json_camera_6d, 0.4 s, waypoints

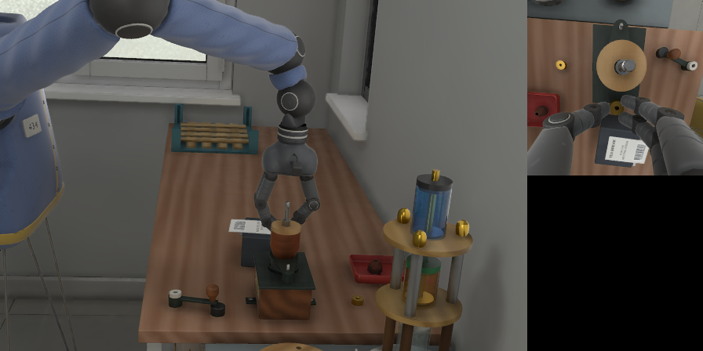R 41 98 1594, -9 95 31, -99 -6 -10, 15, tips 0 -20 176, 15 18 178, -15 17 177. Base. Camera 737, 6 -95 -31
{"arm": {"position": [0.041, 0.098, 1.594], "rotation": [0.074, 0.314, -0.946, -0.994, -0.058, -0.097], "gripper": 0.015, "thumb": [0.000, -0.020, 0.176], "index": [0.015, 0.018, 0.178], "middle": [-0.015, 0.017, 0.177]}, "base": [0.000, 0.000, 0.000]}

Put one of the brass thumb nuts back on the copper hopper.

{"arm": {"position": [0.040, 0.106, 1.597], "rotation": [0.074, 0.314, -0.946, -0.994, -0.059, -0.098], "gripper": 0.000, "thumb": [0.000, -0.014, 0.174], "index": [0.015, 0.014, 0.176], "middle": [-0.015, 0.013, 0.176]}, "base": [0.000, 0.000, 0.000]}
